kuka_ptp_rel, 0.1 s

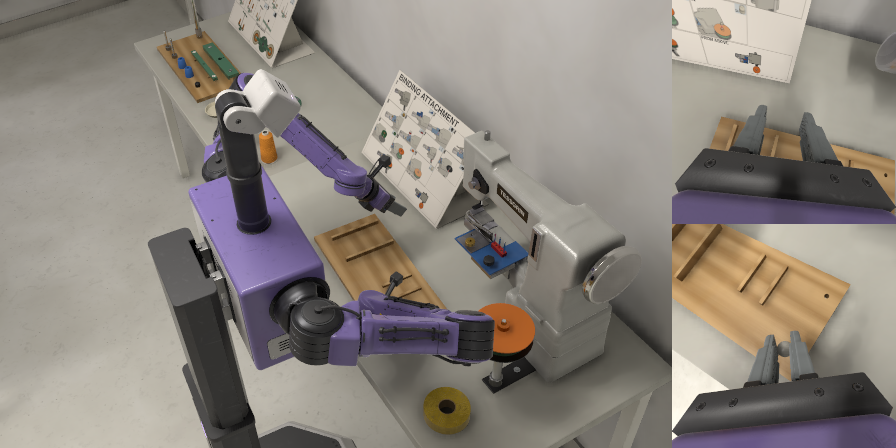R joints 81 25 51 123 -5 63 76, 358 12 79, 45 41 -79, 67 -74 0, 19. L joints 106 65 42 123 11 58 79, 515 292 156, 64 6 -76, 10 -99 1, 45. Torso joints 827. Base. Camera -204 -1096 1627, 26 67 -70, 91 -42 -6

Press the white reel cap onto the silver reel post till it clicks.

R: PTP_REL {A1 2.94, A2 2.78, A3 0.53, A4 2.11, A5 2.81, A6 0.25, A7 -0.65}
R: GRIP(0.3)
